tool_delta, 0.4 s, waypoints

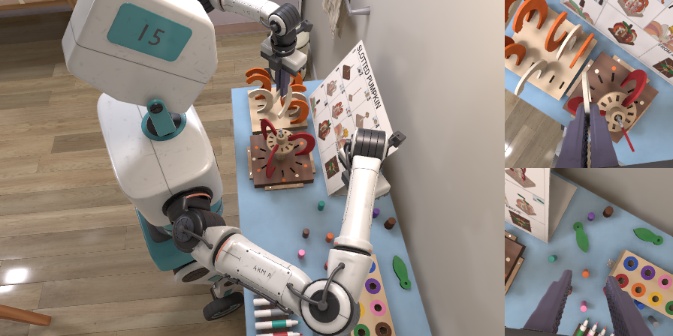R 221 834 383, 12 99 6, 41 0 -91, 47. L 45 851 755, -1 100 0, 74 1 -67, 5. Base. Camera 1138, -5 87 49, 100 6 0

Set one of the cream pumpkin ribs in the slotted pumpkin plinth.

R500500500500500500500 L501534535500500467495 B500500500
